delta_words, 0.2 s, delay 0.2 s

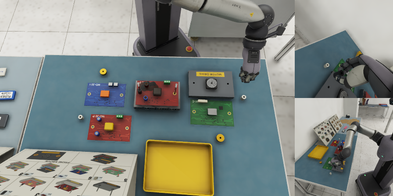R 312 667 340, -1 100 1, -5 1 -100, 8, tips 13 28 104, 20 50 105, 5 48 105, -9 36 47. Base. Camera 775, -4 93 36, 100 5 0

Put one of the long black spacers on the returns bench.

R right 25 down 77 away 4 tipaway 0 close 8t501512497i499494498m500495498r500500500 B500500500
